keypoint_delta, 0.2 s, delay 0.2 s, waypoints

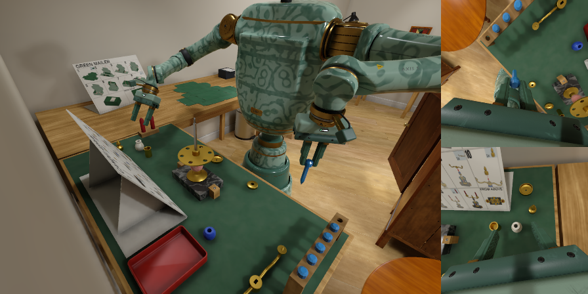R -338 412 832, -32 81 -50, -85 -1 53, 68. L 237 319 440, 1 100 7, -99 0 16, 20. Base. Camera 546, 1 54 84, 100 -3 0

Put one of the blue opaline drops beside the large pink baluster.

R500500500 L420480555519500506481500514 B500500500
